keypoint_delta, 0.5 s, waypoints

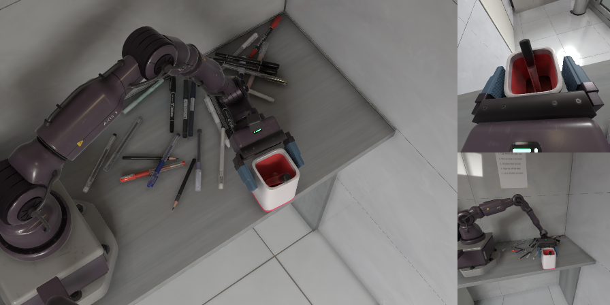R 112 1166 592, 45 31 -84, -88 0 -48, 94. Camera 1248, 2 88 48, 100 -2 0

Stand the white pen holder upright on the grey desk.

R500505500480500490520500511
